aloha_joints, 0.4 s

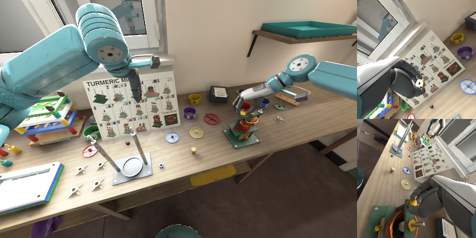R joints 107 54 -102 78 128 -65 -61, 556 -282 175, 0 1 -100, 26 97 1, 17, tips 14 29 124, 25 61 126, 6 60 124. L joints 98 33 -67 111 58 -110 80, 526 147 283, 1 0 -100, -97 -26 -1, 19, tips 15 -28 125, 24 -62 126, 6 -62 126. Torso joints 267. Base. Head 0 45. Camera 166 0 524, 71 0 -71, 0 -100 0
[1.711, 0.573, -1.163, 1.942, 1.005, -1.917, 1.400, 0.20, 0.015, -0.028, 0.125, 0.024, -0.062, 0.126, 0.006, -0.062, 0.126, 1.870, 0.946, -1.776, 1.353, 2.229, -1.128, -1.064, 0.17, 0.014, 0.029, 0.124, 0.025, 0.061, 0.126, 0.006, 0.060, 0.124, 0.267, 0.000, 0.000, 0.000, 0.001, 0.785]

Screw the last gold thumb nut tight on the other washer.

[1.712, 0.573, -1.163, 1.943, 1.005, -1.917, 1.400, 0.04, 0.015, -0.035, 0.123, 0.023, -0.059, 0.124, 0.007, -0.058, 0.124, 1.897, 0.997, -1.804, 1.454, 2.152, -1.016, -0.864, 0.02, 0.017, 0.050, 0.117, 0.022, 0.047, 0.121, 0.005, 0.051, 0.120, 0.267, 0.000, 0.000, 0.000, 0.001, 0.785]
